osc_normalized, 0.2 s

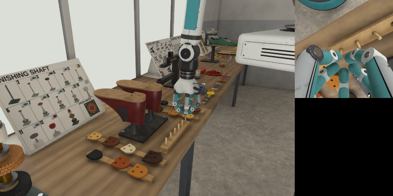R 403 112 77, 1 0 -100, 90 44 1, 19, tips 0 -20 145, 15 -5 144, 9 13 144, -9 13 145, -15 -5 144. Camera -109 771 464, 70 -61 -37, -66 -75 -1

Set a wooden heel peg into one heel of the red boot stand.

[0.000, 0.000, 0.000, 0.000, 0.000, 0.000, 0.66, 0.000, 0.000, 0.000, 0.000, 0.000, 0.000, 0.000, 0.000, 0.000, 0.000, 0.000, 0.000, 0.000, 0.000, 0.000]
